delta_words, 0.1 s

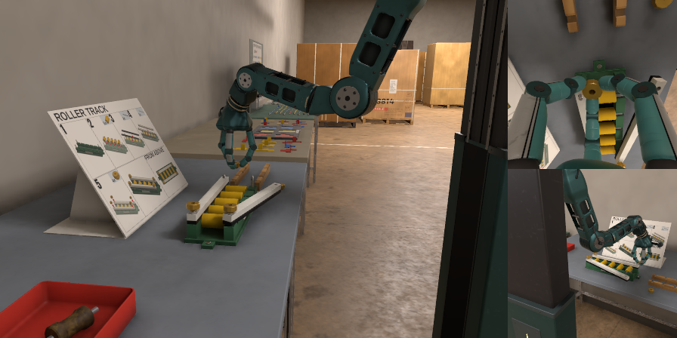R -51 251 1122, 1 100 0, 70 0 -71, 21, tips 0 -18 151, 16 9 151, -17 10 151. Base. Camera 349, 0 23 97, 100 0 0

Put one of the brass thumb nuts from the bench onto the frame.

R left 18 down 1 near 19 ccw 3 close 15t500513494i483491490m519489489 B500500500
